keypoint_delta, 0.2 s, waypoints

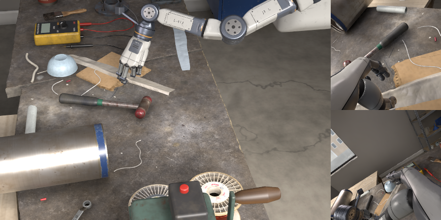R -8 703 1727, -31 31 -90, -95 -3 32, 96, tips 15 -12 123, 21 106 124, 4 106 125, -13 107 122, -28 104 102. L -128 955 1464, -12 96 26, 42 -19 89, 45, tips 15 -17 124, 24 -77 125, 6 -77 125, -10 -40 66, -22 -39 60. Camera 1000, 0 60 80, 100 0 0

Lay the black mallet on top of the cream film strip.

L506471496470511471479492475t500499500i500501500m500501500r500500500l500500500
